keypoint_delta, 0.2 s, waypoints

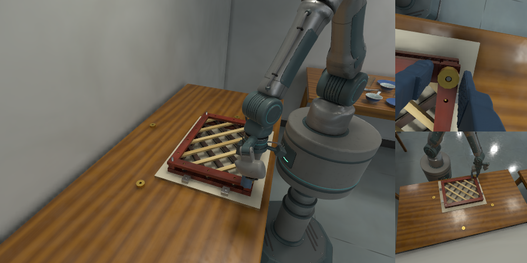R 159 504 469, -3 100 -8, -48 -8 -87, 41. Base. Camera 576, 1 56 83, 100 -2 0

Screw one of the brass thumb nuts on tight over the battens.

R504500498481501504539500489 B500500500
